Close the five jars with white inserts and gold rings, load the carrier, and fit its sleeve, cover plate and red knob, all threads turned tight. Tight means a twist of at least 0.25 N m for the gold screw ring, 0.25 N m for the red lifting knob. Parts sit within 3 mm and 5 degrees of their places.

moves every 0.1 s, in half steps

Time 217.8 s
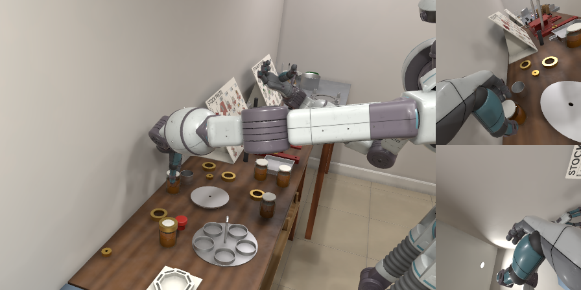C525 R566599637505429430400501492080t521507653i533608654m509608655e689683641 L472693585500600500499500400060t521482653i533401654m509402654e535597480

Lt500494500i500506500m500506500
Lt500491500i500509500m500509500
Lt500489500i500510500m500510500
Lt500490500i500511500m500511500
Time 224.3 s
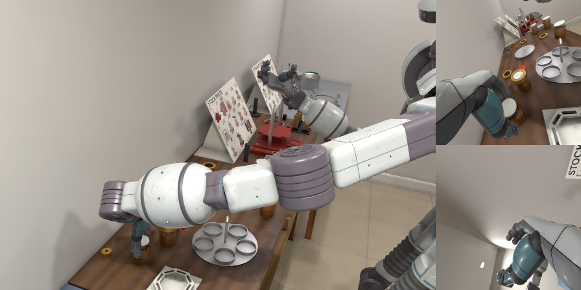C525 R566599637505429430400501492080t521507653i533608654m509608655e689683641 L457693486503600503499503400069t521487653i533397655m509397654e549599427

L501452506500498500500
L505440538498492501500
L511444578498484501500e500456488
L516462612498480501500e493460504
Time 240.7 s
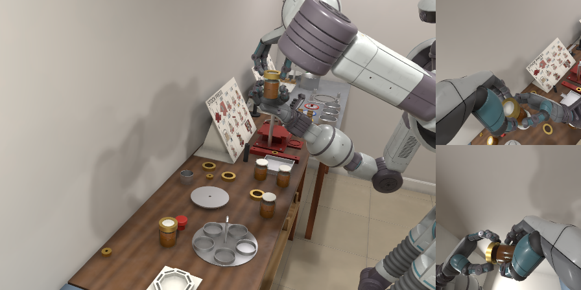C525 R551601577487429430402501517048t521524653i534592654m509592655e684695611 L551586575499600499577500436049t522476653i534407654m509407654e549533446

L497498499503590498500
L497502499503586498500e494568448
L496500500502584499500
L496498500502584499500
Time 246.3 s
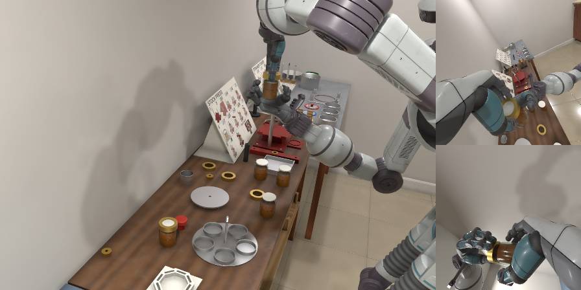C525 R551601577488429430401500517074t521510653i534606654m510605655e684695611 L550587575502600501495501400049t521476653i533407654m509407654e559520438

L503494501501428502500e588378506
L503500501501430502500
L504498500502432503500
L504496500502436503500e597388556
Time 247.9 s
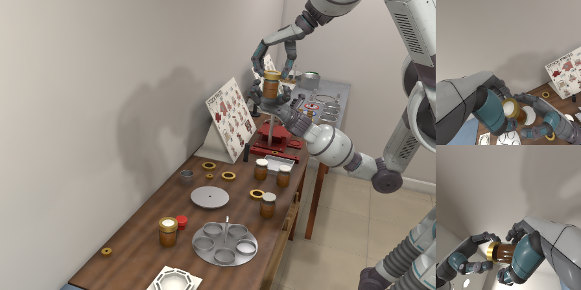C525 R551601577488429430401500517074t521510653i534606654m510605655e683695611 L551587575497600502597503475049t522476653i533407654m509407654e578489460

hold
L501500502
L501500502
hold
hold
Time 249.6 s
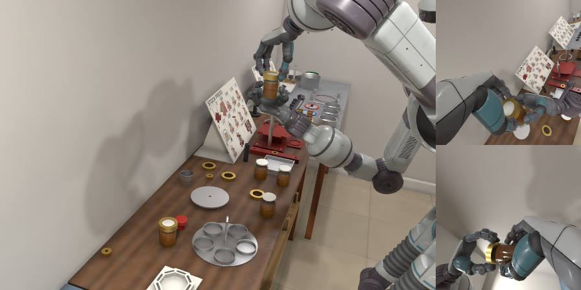C525 R550602577487429430402500517048t521524653i534593655m509593654e684695610 L550587575499600502564502423049t522476653i533407654m509407654e563513440

Ri498480496 L500498504502576499500
L497498504502574499500
L496500500502574499500
L496500500502576499500e458580503
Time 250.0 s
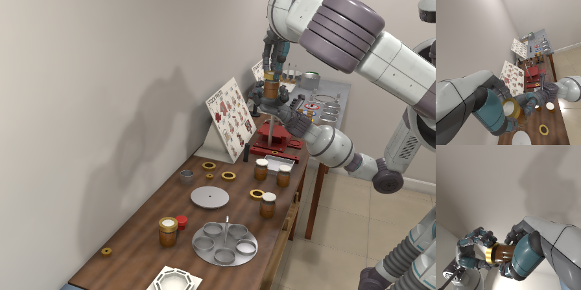C525 R551602578487429430402500517048t521524653i534592655m508592655e684695610 L551587576500600502509502400049t522476653i533407654m509407654e556528434

L496500500502576499500
L499500503501580497500e455572539
L500500504499586498500
L498500505499588498500e456556570
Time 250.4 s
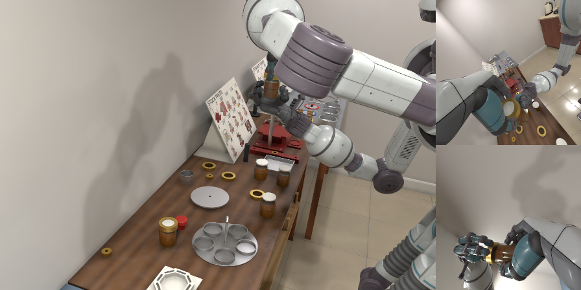C525 R551602578487429431402500517048t521524653i533592655m508592655e684695610 L551587576501600502453502412049t523476653i533407654m509407654e547543440

L497502504499588498500t501466490m499515496
L497500504499588498500e465534590
L500498504500588500500
L502498503500580500500e478516592
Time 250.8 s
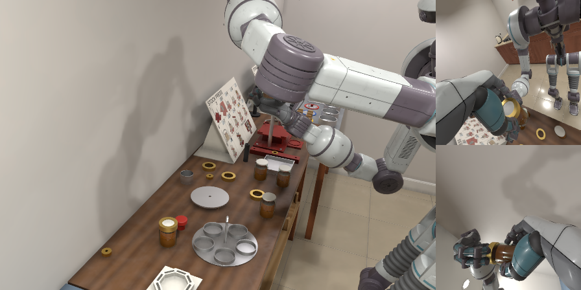C525 R550602578487429431402501518048t521524653i533592655m508592655e684695610 L550587576502600501414503448049t523476653i533406654m508407654e540551457

L502498503497570499500
L502498503497552499500t499466491
L501500502498538501500e495498549
L500500500498532501500
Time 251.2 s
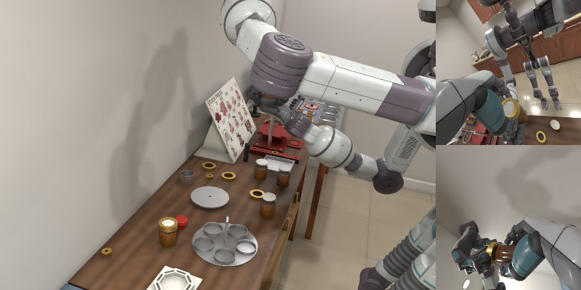C525 R551602578487429431402500518048t521523653i534592655m508592655e684695610 L550588576503600500401503485049t523476653i533406654m508407654e537554469

L501498502498532501500
L502500503498532501500e500488537
L502500503500532500500
L501498502500532500500e502488533
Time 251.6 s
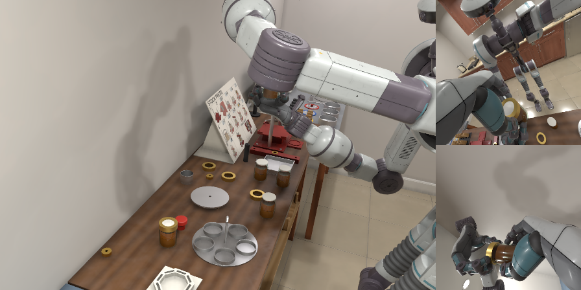C525 R551602578487429431402500518048t521523653i534592655m508592655e684695610 L550588576503600499400503509049t523476653i533406654m508407654e537552476

L501498502498532501500
L501498502498526501500t498466491m501516496
L501502502500518500500
L500500500500514500500
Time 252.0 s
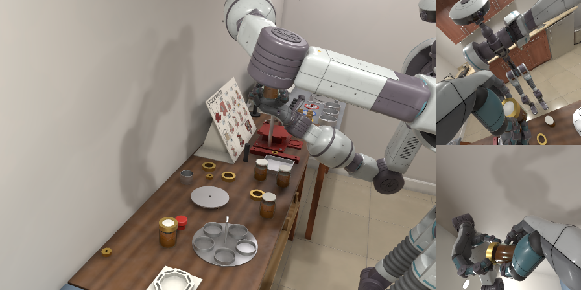C525 R551602578487429431402500518048t521523653i534592655m508592655e684695610 L550588577503600499403503524049t523476653i533406654m509407655e537552481

L500498500500512500500
L501500502500512500500
L501498502500514500500
L501498502498520501500e502494520
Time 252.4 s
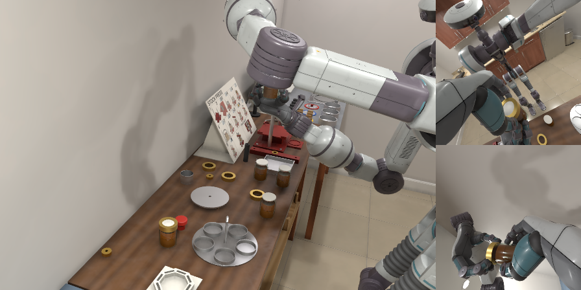C525 R551602578487429431402500518048t521523653i534592655m508592655e684695610 L550588576503600498405503532049t522476653i533406654m509407655e537553483

L501498502498526501500
L502498503501524502500
L502500503501518502500e502494515
L503500501500514500500t498466490i499518496
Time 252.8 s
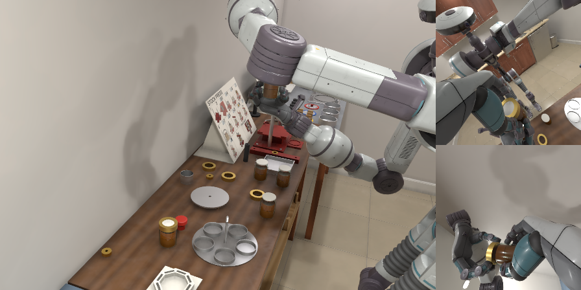C525 R551602578487429431402500518048t520523653i534592655m508592655e684695610 L550588577502600498411503545049t522476653i533406654m509407655e537552486

L502498499500512500500e504486507
L501498502500512500500e507474508
L501498502500514500500e509466509
L501500502500522500500e514452513
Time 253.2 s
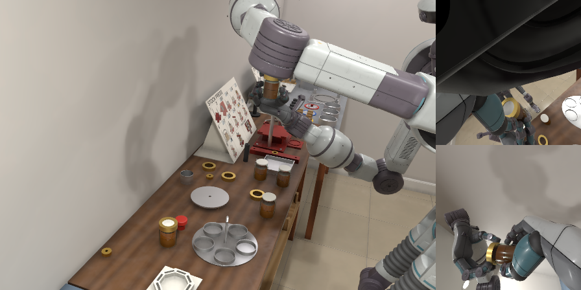C525 R551602578487429431402500518048t520523653i534591655m508592655e684695610 L550588577502600498414503551049t522475653i534406654m509406655e538548488

L501496502501528502500e520436516
R500500500500500500500 L500500500500496500500e496512497
Lt496467490
hold
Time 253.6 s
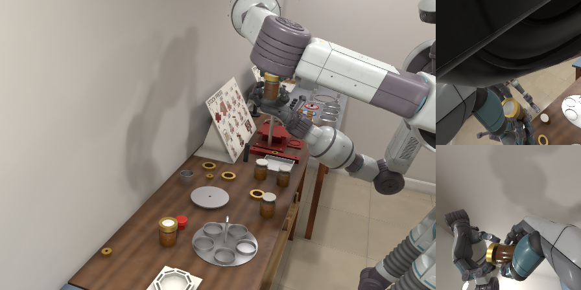C525 R551603578486429431402501519048t519523653i534591655m508592655e685696610 L550588577502600498415503552049t521475653i534406654m509406655e538547488

Rt506536490i498483496m500482494
R503500501
hold
L503498501500508500500e505486504
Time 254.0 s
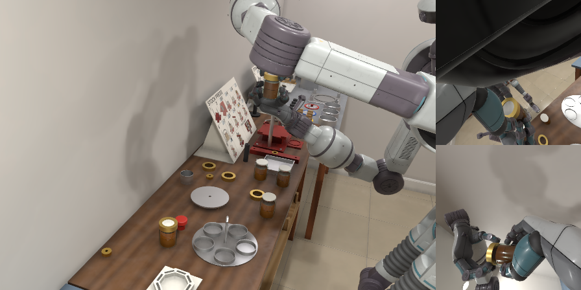C525 R551602578486429431402501519048t519523653i534591654m509592655e684696610 L550588577502600498415503553049t521475653i534406654m509406655e538547488

L500498500500514500500e509470509
L500498500500516500500e512464509
L502498499500516500500e510470510
Rt508536490 L502496499500512500500
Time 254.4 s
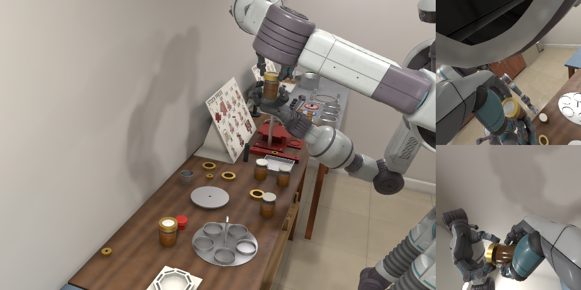C525 R550602578486429431402501520048t518523653i534591654m509592654e684696609 L550588577502600498420503559049t522475653i534406654m509406655e540541489

hold
Le501496506
hold
L500498500
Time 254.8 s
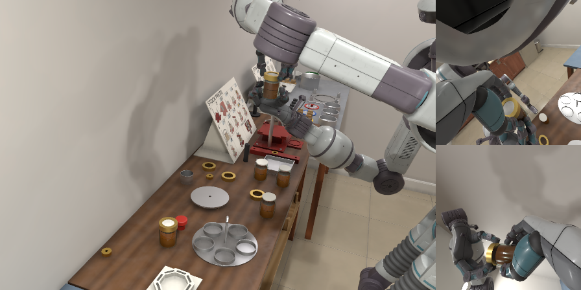C525 R550602578485429431402501520048t519522653i534590654m509591654e684696609 L550588576502600498420503560049t522475653i534406654m509407655e540540489

hold
Rt509537490
L500498500498506501500
hold
L500498500
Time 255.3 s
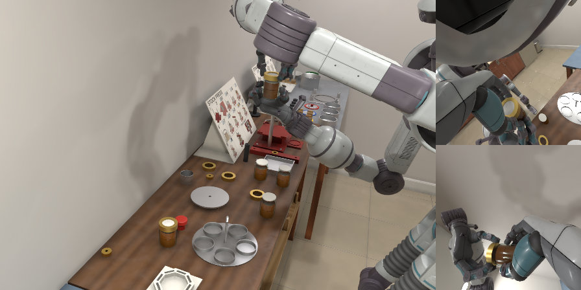C525 R550602578485429431402501520048t519522653i534590654m509591654e684696609 L550588577502600498421503561049t523475653i534406654m509407655e540540489

hold
hold
Rt505519497i499492499m499491498 L501498497499498498500
Rt499500500i500499500m500499500 L500498500499492498500
R501502502t500499500i500501500m500501500 L500498500500492500500
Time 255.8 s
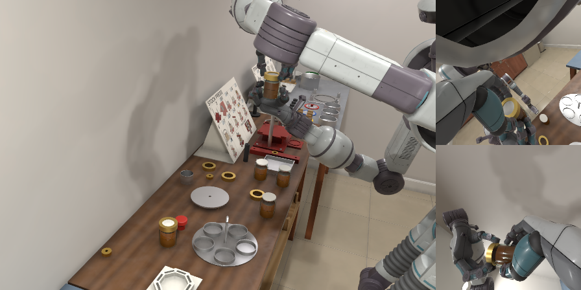C525 R551602578486429431402501520049t519521654i534591654m509592654e684696609 L550588576502600498419503558049t521475653i534406654m509406655e540540489

hold
Rt501500500i500501500m500500499 L500498500500502500500
R502502503t500499500i500501500m500500499 Lt503468491m500518494
R504516516t500495500i500505500m500504500
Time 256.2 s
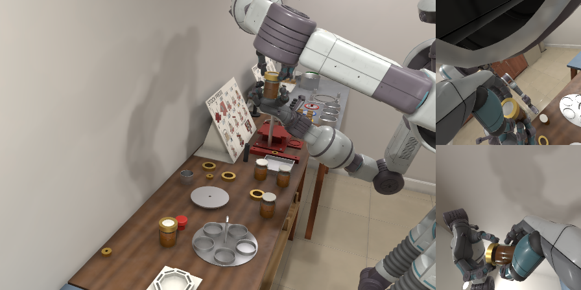C525 R551602578487429431402500519053t519520654i534592654m509594654e684696610 L550588576503600497418504557048t516475652i535407654m509405655e540540488

R507530528t501492499i499510500m500509500
R509544541t502492499i499511500m500512500 Lt505467492i497517497
R510548547t502492500i500511500m500511500e526502493 L499502498500496500500
R509546545t501494500i500508500m500508500e523500501 L483522494500486500500t506467492e497506483
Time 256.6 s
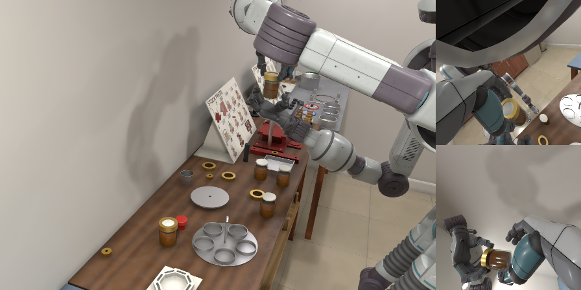C525 R553612587487429431402501518076t521510653i534606654m510607654e689696607 L550588576502600498417503555049t516476653i534408654m510406655e540540488

R509536541i500504500m500503500e517498502 L462548489500474500500e493520472
R511520544e516498507 L440574483500462500500t507466491e487538459
R518506557e516496521 L426592477501452502500e485550449
R528500580e523492533 L419602474501448502500e485554444
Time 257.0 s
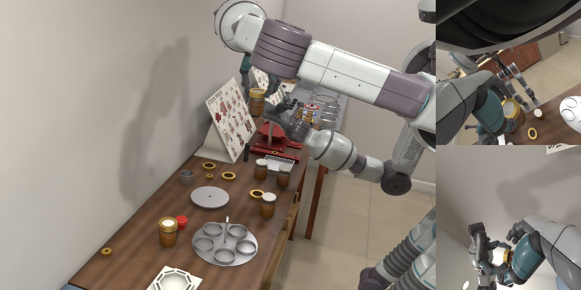C525 R556616598487429431402501518080t521508653i534608654m510609654e693696609 L537605572502600498404503529049t519476653i534407654m510407654e538547481

R537500600e527488540 L422602475501448502500e489554447
R543498611e528484542 L423598476501448502500e492552448
R545500614e527484540 L423600476501448502500t506466491e493552451
R541498612e522484540 L420602476501446502500e495552455
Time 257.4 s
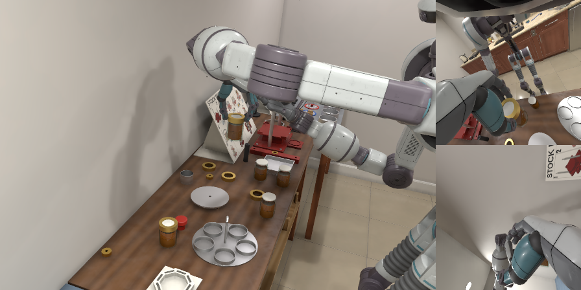C525 R563616618486429431402501518080t521507653i534608654m510609654e699693618 L523624568503600499400503497049t519476653i534407654m510407654e536559471

R538500605e519486538 L419604474501446502500e497552458
R531498586e512488530 L420604476502448503500e499552462
R523500563e507492521 L420602476502448503500e498552464
R513498532e503496510 L421600477502448503500e501552470
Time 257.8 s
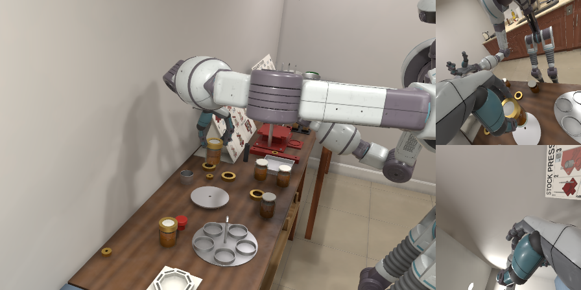C525 R570616638486429430402501518080t521507653i534608654m510609654e702690625 L505648562502600500411502455049t521476653i534407654m510407654e535570464

R504500511e498500501 L420602476501446502500e502552474
R500498500e498500497 L420600476501446502500e502550478
Re499500498 L420602476500448504500e504552482
L423602476500448504500t505465491i497518496m500515496e504554486
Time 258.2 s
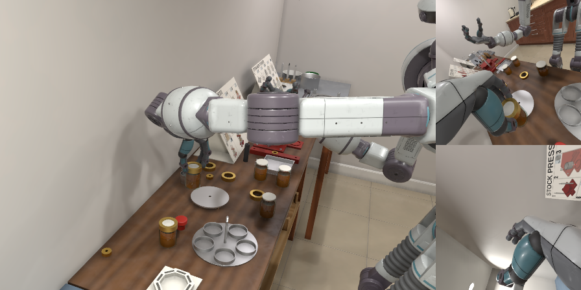C525 R570615638487429431402501518080t521507653i534608654m510609654e702690626 L490667557502600500430501428049t521476653i534407654m510407654e536581460

L429596480500452504500e503552494
L446578484502464503500e503542498
L467554493502478503500e503528501
L485530497501488502500e500516500
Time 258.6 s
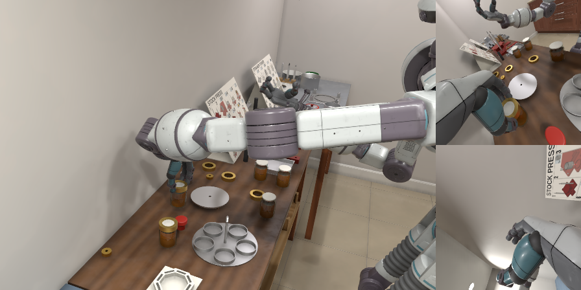C525 R570615638487429431402501518080t521507653i534608654m510609654e702690626 L479685554501600500452500413049t522477653i534407654m510407654e536590461

L494512501
hold
L499496503
L500498500501500502500
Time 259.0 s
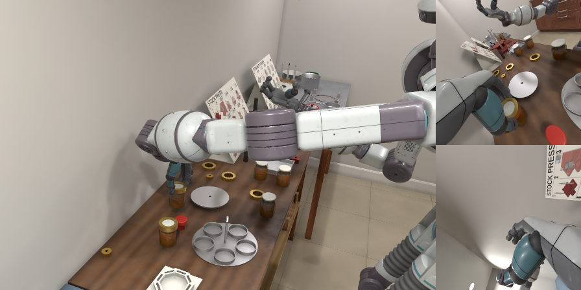C525 R570615638487429431402501518080t521507653i534608654m510609654e702690626 L478686554500600500453500411049t522477653i534407654m510407654e536591461

R500502500
hold
L501498502
hold
hold
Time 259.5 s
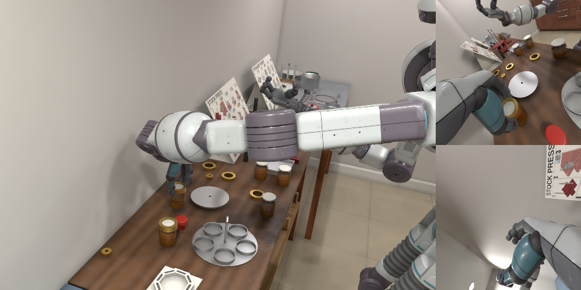C525 R570616638487429431402501518080t521507653i534608654m510609654e702690626 L478687554500600500453500411049t522477653i534407654m510407654e536592460

hold
L500510500501498497500
L499520498503498496500
L501528497
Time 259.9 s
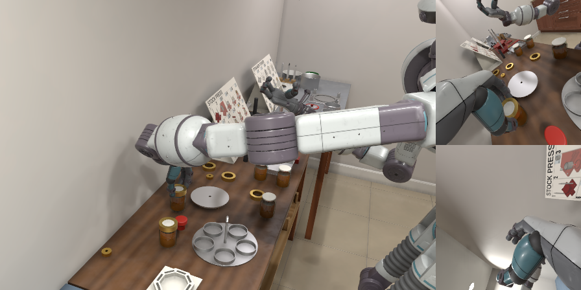C525 R570616638487429431402501518080t521507653i534608654m510609654e702690626 L478690554502600501454502411049t522477653i534407654m510407654e536594461

L499520498
L500512500
hold
hold
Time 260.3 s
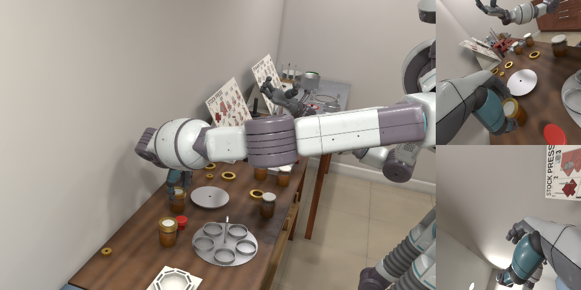C525 R570615638487429431402501518080t521507653i534608654m510609654e702690626 L478692554501600501454502411049t522477653i534407654m510407654e536596462

hold
Lt503473494i498513497m500511497
Lt501491498i499505499m500504499
Lt500501500i500499500m500499500
hold
Li500499500m500499500
Lt501500500
Lt500502500i500497500m500497500
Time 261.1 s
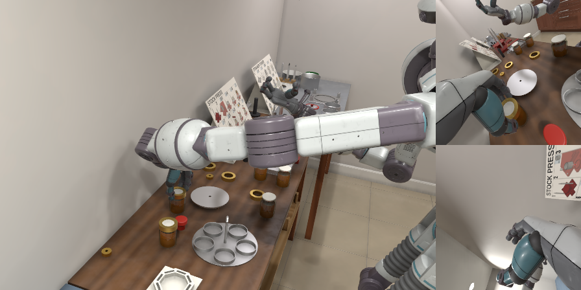C525 R570616638487429431402501518080t521507653i534608654m510609654e702690626 L478692554501600501454502411054t522479653i534405654m509405654e536596462

Lt500507500i500493500m500493500
Lt500511500i499490500m500489500
Lt500507500i500493500m500493500
Li500498500m500498500
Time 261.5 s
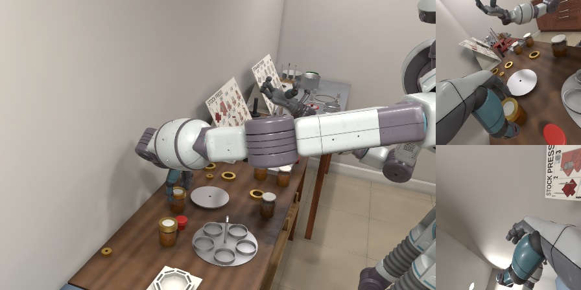C525 R570615638487429431402501518080t521507653i534608654m510609654e702690626 L478692554501600501454502411072t522488653i534396654m509396654e536596462

hold
L500496500t500499500
L500478500
L503458505e497470495
L517444523500498500500e498458492
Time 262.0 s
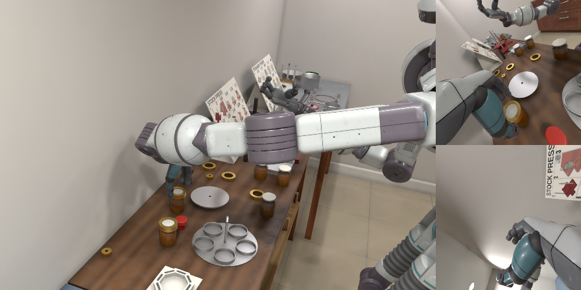C525 R570615638487429431402501518080t521507653i534608654m510609654e702690626 L478686554501600501454502411071t522487653i534396654m509396654e536593461

L537446546499494498500e497458495
L561468574499490498500e497466502
L573486595500486500500e494472515
L576496609500484500500e494476531
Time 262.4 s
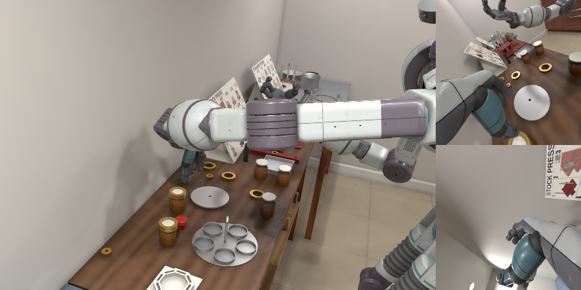C525 R570616638487429431402501518080t521507653i534608654m510609654e702690626 L491680571501600501462501408070t522487653i534396654m509397654e535585461

L572498613500484500500e493478550
L560500620501484502500e492480568
L545498626501484502500e495482585
L531502629500484500500e496490600
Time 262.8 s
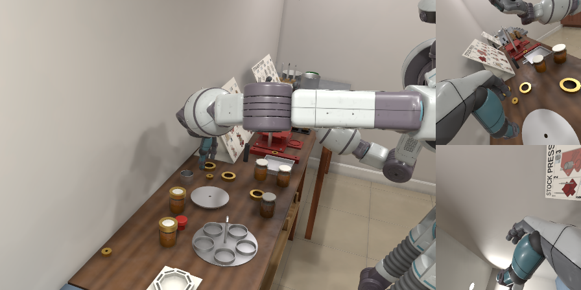C525 R570615638487429431402501518080t521507653i534608654m510609654e702690625 L502680596501600500473501404070t522487653i534396654m509397654e534581475

L515500634500484500500e502494611
L504502635501484502500e509502619
L497504632499484503500e516512619
L498530611499488503500e519546601
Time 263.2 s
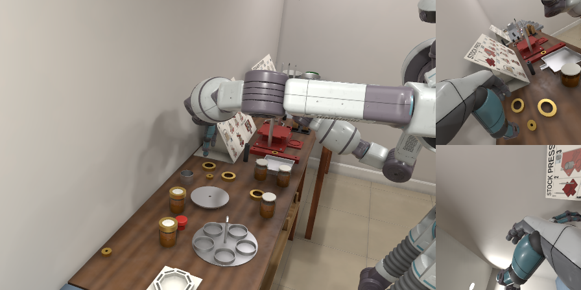C525 R570615638487429431402500518080t521507653i534608654m510609654e702690626 L503680620501600500483500402070t522487653i534396654m509397654e535581500

L502562586501490502500
L507580558
L511576537
L511562517
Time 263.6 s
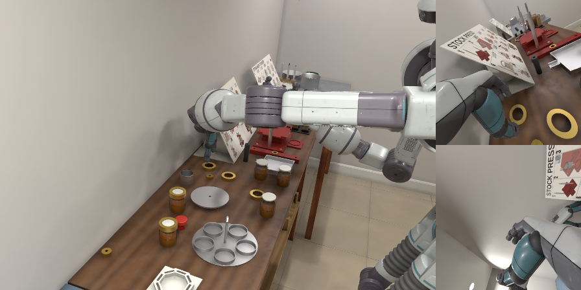C525 R570615638487429431402501518080t521507653i534608654m510609654e702690626 L504694634501600500487500401070t522487653i534396654m509397654e539595514

L507544505
L501524502e505510509
L503520501e504506507
Le501502502
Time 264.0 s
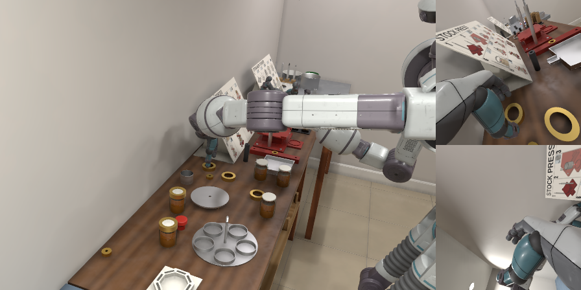C525 R570615638487429431402501518080t521507653i534608654m510609654e702690626 L505701635500600500487500401070t522487653i534396654m509397654e541599516

hold
hold
hold
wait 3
L498500501
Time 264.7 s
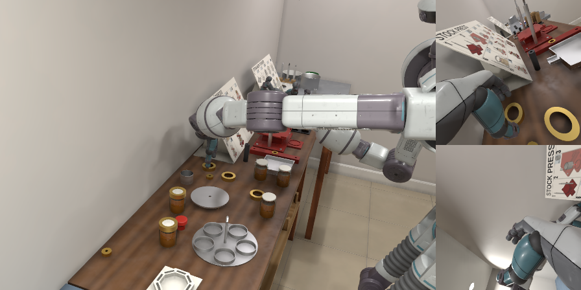C525 R570615638487429431402501518080t521507653i534608654m510609654e702690626 L505701635500600500487500401070t522487653i534396654m509397654e540599516

L497500499
hold
hold
hold
L500504500
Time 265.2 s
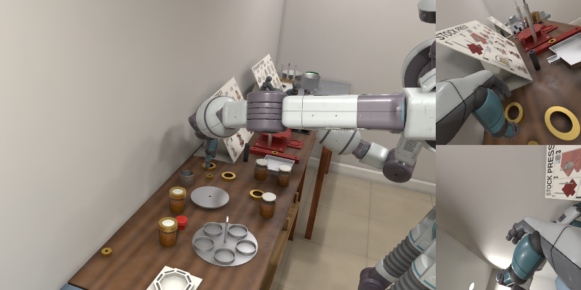C525 R570615638487429431402501518080t521507653i534608654m510609654e702690626 L505701635500600500487500401070t522487653i534396654m509397654e540600516

L501508497
L500510496
L500510496
L499512498
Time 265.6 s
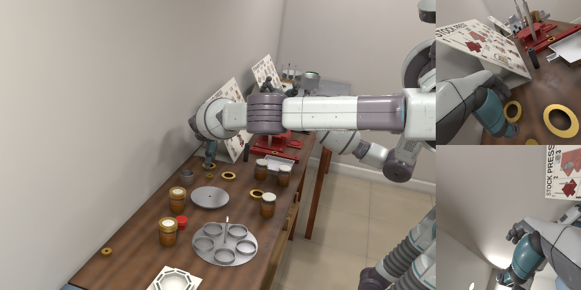C525 R570615638487429431402501518080t521507653i534608654m510609654e702690626 L505703634500600500487500401070t522487653i534396654m509397654e541601516

L500512500
L501512502
L501512502
L502512499
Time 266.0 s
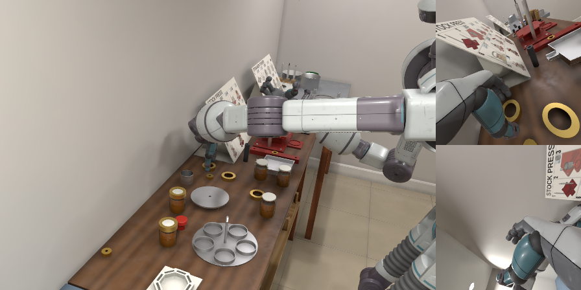C525 R570615638487429431402501518080t521507653i534608654m510609654e702690626 L505706634500600500487500401070t522487653i534396654m509397654e541603517

L499510498
L499510498
L500512500
L501514502
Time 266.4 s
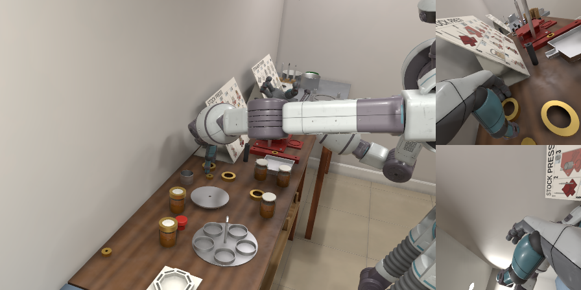C525 R570615638487429431402501518080t521507653i534608654m510609654e702690626 L505708634500600500487500401070t522487653i534396654m509397654e542605517

L501512502
L500500500
hold
hold
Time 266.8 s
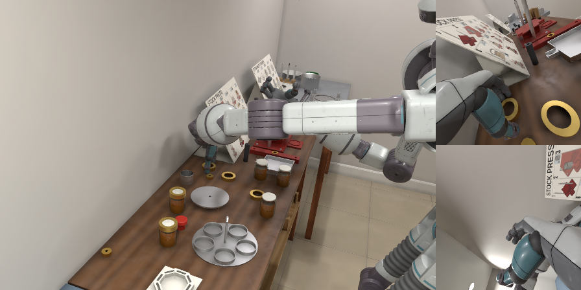C525 R570616638487429431402501518080t521507653i534608654m510609654e702690625 L505708634500600500487500401070t522487653i534396654m509397654e542605517

L500500500m499499500
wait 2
Lt500498500i500502500m500501500
Lt500495500i500506500m500505500
Lt500491500i500509500m500509500
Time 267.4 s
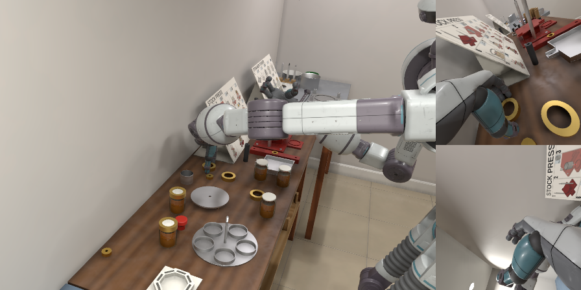C525 R570615638487429431402501518080t521507653i534608654m510609654e702690626 L505708634500600500487500401065t522485653i534400654m509399654e542605517

Lt500489500i500510500m500511500
Lt500489500i500511500m501511500
Lt500496500i500501500m501505500
Li499501500m500501500
